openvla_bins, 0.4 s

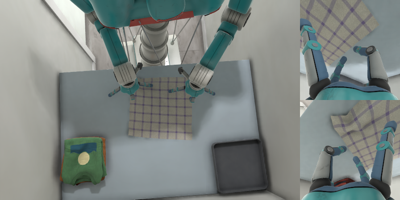R -83 -41 1084, 4 26 96, 24 94 -26, 27, tips 0 -21 123, 91 0 113, 0 20 123, -96 0 109. L 184 -30 1080, 0 27 96, 6 -96 27, 27, tips 0 20 123, 95 0 110, 0 -21 123, -96 0 109. Base. Camera 1932, 0 -13 -99

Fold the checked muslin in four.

129 154 136 146 130 164 55 128 128 128 128 128 128 128 128 128 128 128 128 127 157 136 147 130 128 55 128 128 128 128 128 128 128 128 128 128 128 128 128 128 128
